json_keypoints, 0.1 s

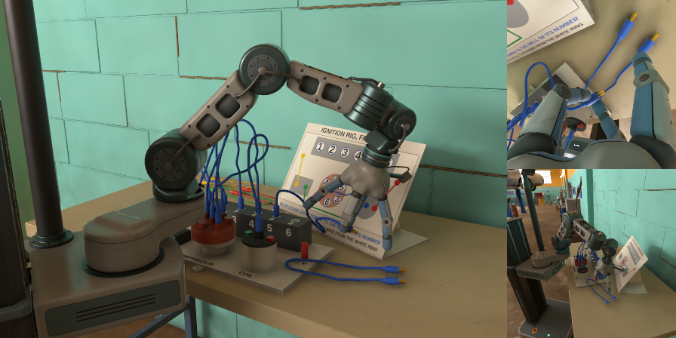R 549 -51 107, -21 27 -94, -79 -61 0, 10, tips 0 -14 157, 98 0 156, 0 15 157, -99 0 156. Base. Camera -78 -905 529, 41 87 -27, 90 -43 -2
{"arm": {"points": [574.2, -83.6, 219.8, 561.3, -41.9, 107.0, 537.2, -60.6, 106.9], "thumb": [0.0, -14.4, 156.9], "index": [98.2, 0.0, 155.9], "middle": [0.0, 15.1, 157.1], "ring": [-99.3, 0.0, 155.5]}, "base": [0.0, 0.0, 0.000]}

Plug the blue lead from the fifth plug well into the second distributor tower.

{"arm": {"points": [574.3, -84.0, 219.7, 557.2, -45.4, 106.9, 541.4, -57.7, 106.9], "thumb": [0.0, -7.1, 153.1], "index": [97.9, 0.0, 156.0], "middle": [0.0, 1.5, 150.1], "ring": [-99.2, 0.0, 155.6]}}
